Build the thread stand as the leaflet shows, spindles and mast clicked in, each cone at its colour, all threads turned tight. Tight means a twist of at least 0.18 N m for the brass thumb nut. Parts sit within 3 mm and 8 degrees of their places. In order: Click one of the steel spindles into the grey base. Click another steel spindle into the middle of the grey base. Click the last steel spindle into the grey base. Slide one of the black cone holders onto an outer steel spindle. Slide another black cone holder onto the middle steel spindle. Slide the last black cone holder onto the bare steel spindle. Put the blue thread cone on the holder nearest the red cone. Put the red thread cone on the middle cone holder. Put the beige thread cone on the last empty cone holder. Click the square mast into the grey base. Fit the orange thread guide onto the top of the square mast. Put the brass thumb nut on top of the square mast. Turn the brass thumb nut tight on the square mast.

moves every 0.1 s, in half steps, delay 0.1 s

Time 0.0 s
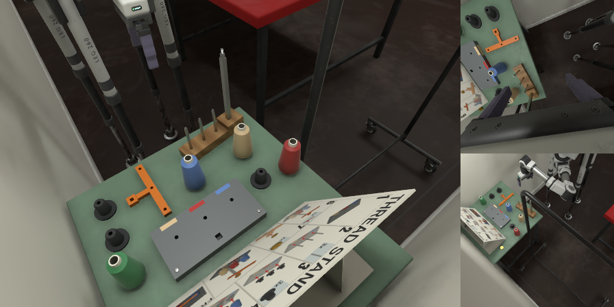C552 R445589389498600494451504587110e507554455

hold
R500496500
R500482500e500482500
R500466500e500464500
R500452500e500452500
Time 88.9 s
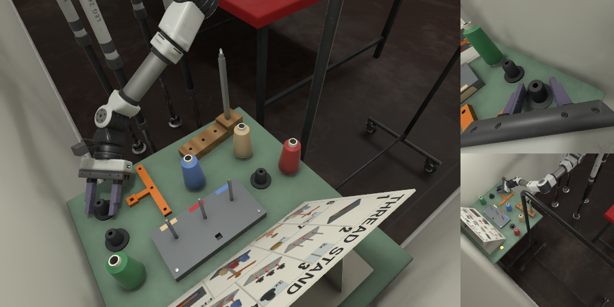C552 R412650322491549413400500510035e474571420

R500500500500500500465
hold
R500496500
R502478499
R508458500
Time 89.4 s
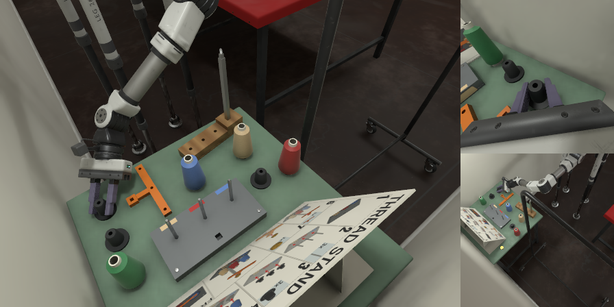C552 R412649322491549413400500510030e475569420

R531438499500504500500
R555430502500508500500
R574424502500512500500
R580426502500512500500
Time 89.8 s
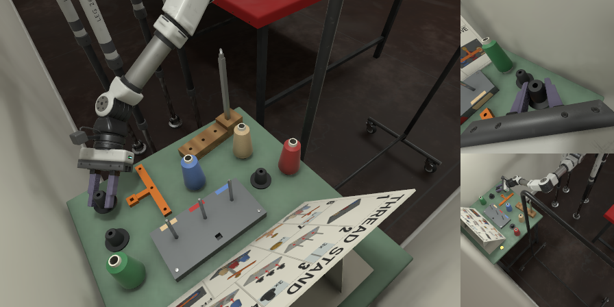C552 R422634322487549414401500514030e483557426

R584426501500512500500
R584428501500514500500
R590432501500514500500
R595438502500514500500
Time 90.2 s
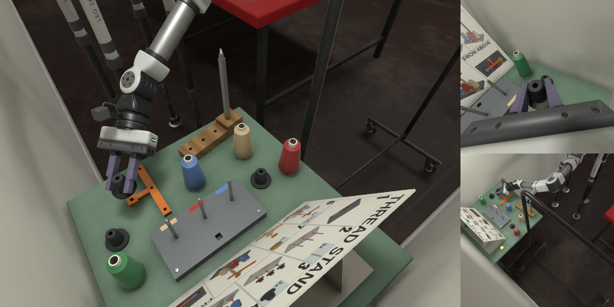C552 R437621322480549415403500523030e492544437

R599450503500514500500
R603464502500514500500
R607480502500516500500
R608494504500516500500
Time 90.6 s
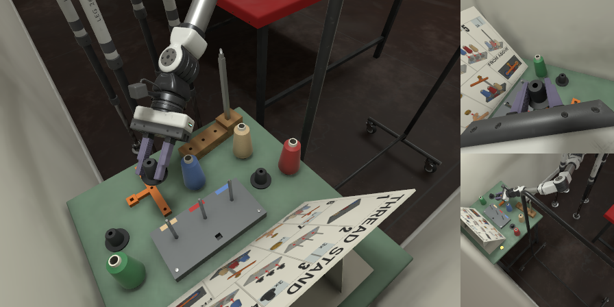C552 R460611322470549418406500534030e499541447

R610506504500516500500
R606514503500516500500
R593524503500514500500
R576528504500510500500
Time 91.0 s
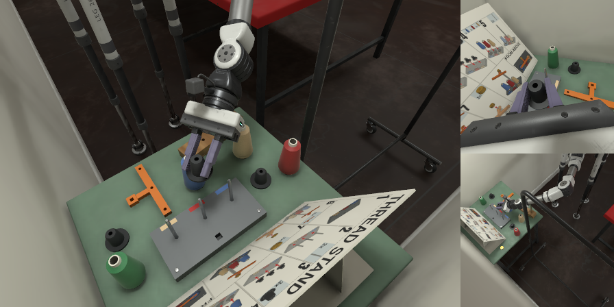C552 R482614323461549422410500544030e503550452

R547532502500506500500
R523532501
R506524500
R502510499500500500500
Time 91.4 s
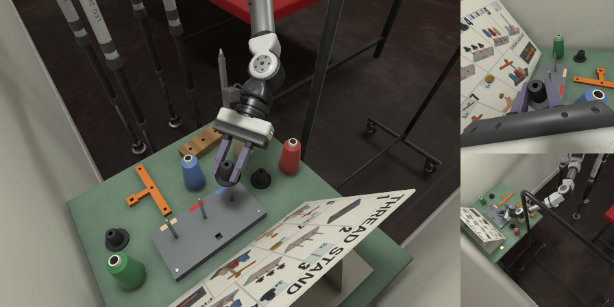C552 R489620323459549423411500546030e504557452

hold
hold
R498510501
R498524501
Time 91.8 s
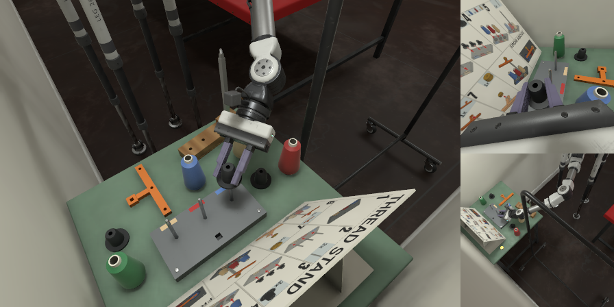C552 R489620323459549423412500547030e504558451

R498540501
R500550500
R500562500
R500568500
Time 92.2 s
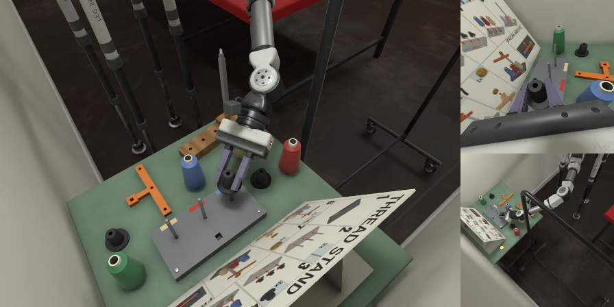C552 R488629323459549423412500547030e503566450

R500566500e489544491
R500554500
R500538500
R501526502
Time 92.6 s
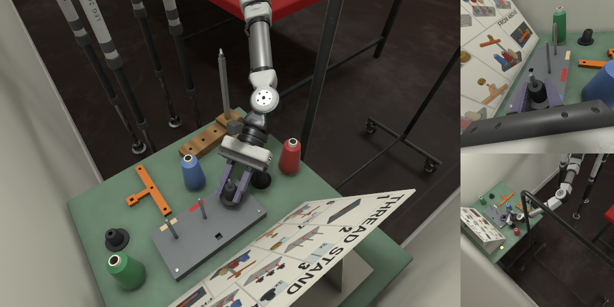C552 R488641323459549423412500547030e501574449

R500514500
hold
R500502500
hold
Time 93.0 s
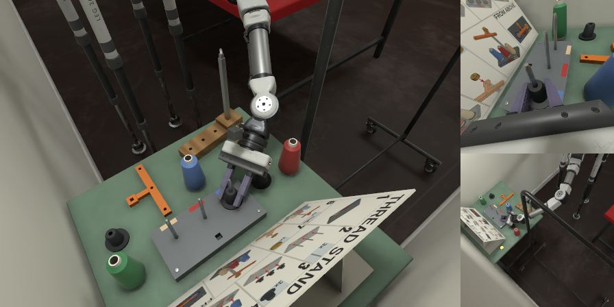C552 R489643323459549423411500547030e501575449

R500502500500502500514
hold
R500502500500500500500
hold
hold
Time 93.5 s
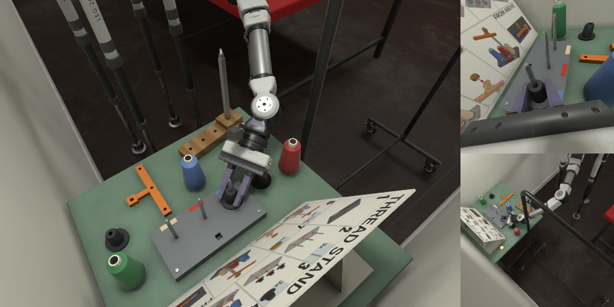C552 R488644323459548423412500547044e501576448

hold
R500496500
R500474500
R500448500
R502424499
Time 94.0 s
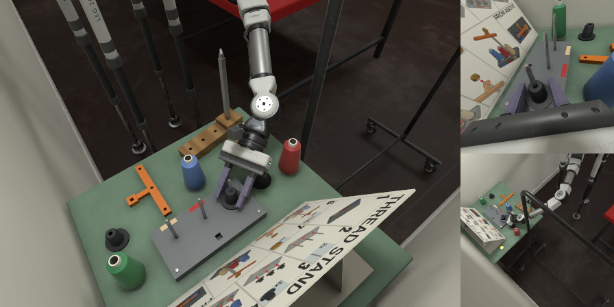C552 R488640323459548423412499547044e502572449

R500412500500500500512
R500414500500498500500
R500426500501496502500
R505450503503488503500
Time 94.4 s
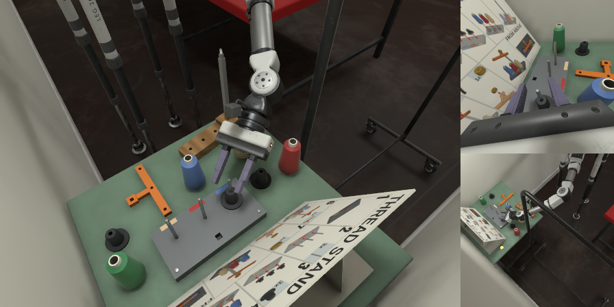C552 R488623323460549422411500546044e504559452

R508472504507480502500
R511486507509470503500
R511490509510464505500
R514494510510462505500
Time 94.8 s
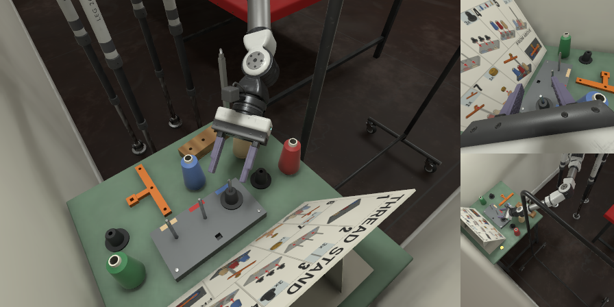C552 R490618324471552419405495531056e504547453

R513494509510462505500
R511494509512462505500
R512494511513462507500
R512494513512462505500
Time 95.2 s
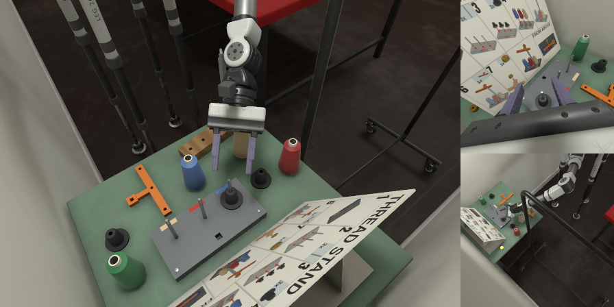C552 R493617326492557418401490503056e498533450

R514498512510462505500
R512498511510462505500e448446468
R512502513512462505500e451456469
R512506513512462505500e453464469
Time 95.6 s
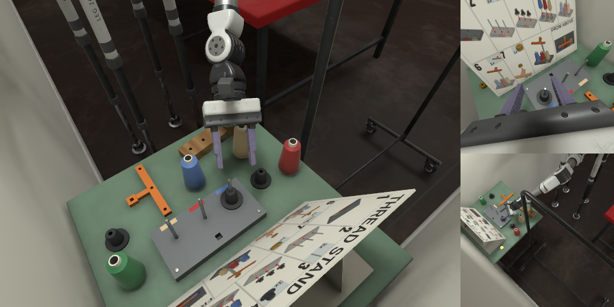C552 R496616329511563423404486475056e488521444

R513508515510462505500e458474471
R511514515510462505500e467486475
R509518516513462507500e479498479
R509522516513462507500e495514485
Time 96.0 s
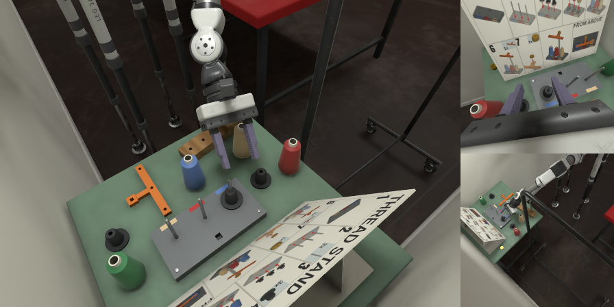C552 R499619333530570436417486446056e481518439

R509526516513462507500e510528491
R511530515510462505500e520542492
R509530516510462505500e523548493
R510534518510462505500e524558490
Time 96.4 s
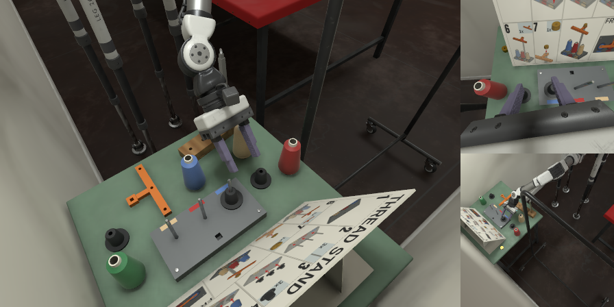C552 R500624336541576449432488428056e484526437

R510536518512462505500e522564489
R510538518510462505500e519570488
R508538519510462505500e515572487
R508538519510462505500e505566482
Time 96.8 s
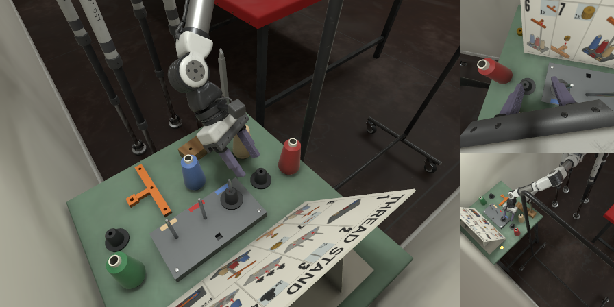C552 R502631340549581468455492411056e488540435

R508538519512462505500e493556477
R505536517510464505500e483542472
R502532514510468505500e482538476
R504522511508474504500e483526480
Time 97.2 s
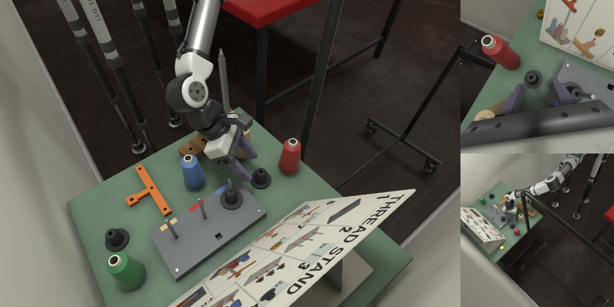C552 R503639344551585488480498402056e486549430

R502516508505482503500
R503508503
hold
hold
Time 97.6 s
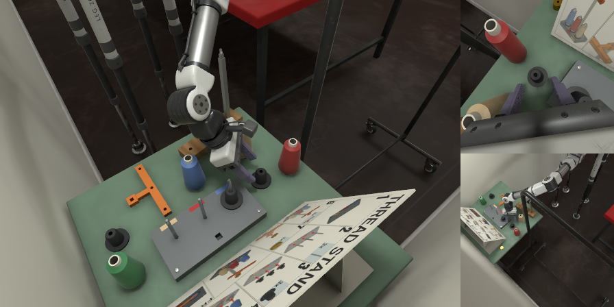C552 R503642345551586496490501400056e484552428

hold
Re494492495
Re482472489
Re472460484
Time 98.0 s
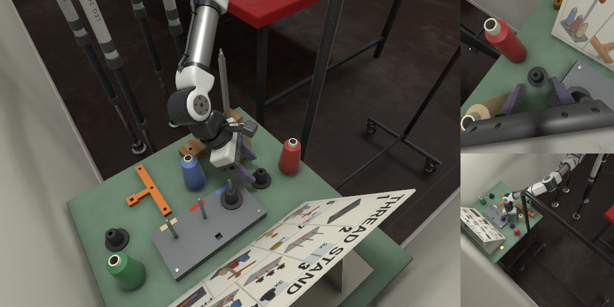C552 R503642345551586496490501400056e483550427

Re464456480
Re462462478
Re462466480
Re468474485
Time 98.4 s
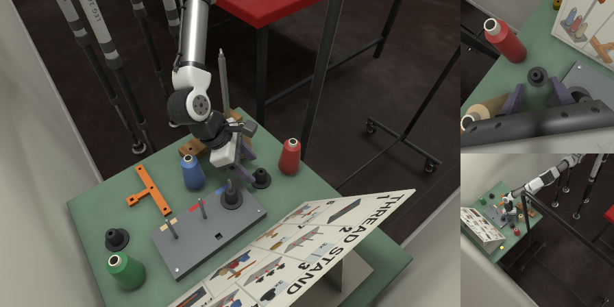C552 R504642345551586496490501400056e475542423

R500498500
hold
hold
hold
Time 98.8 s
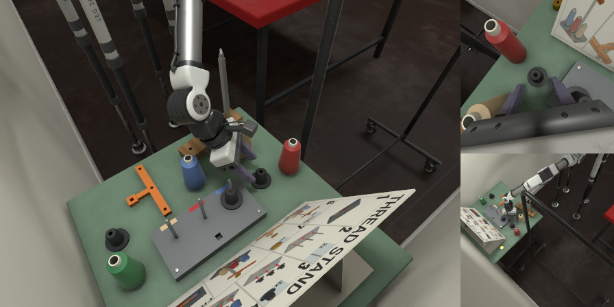C552 R504641345551586496490501400056e473540422

R510514499e509518501
R521528500e520536504
R529536499e525548505
R529534497e526550509
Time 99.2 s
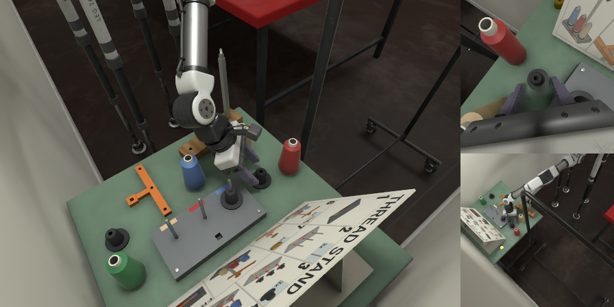C552 R507646345551586496490501400056e476546422

R524528497e518544505
R518520499e512530505
R510510499
hold
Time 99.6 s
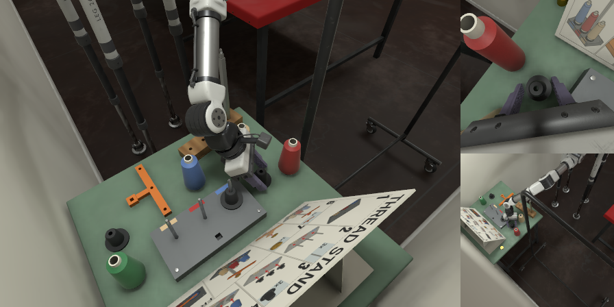C552 R511650344551586496490501400056e479553423

hold
R500500500500500500460
R500502500500500500460
R500502500500500500460
hold
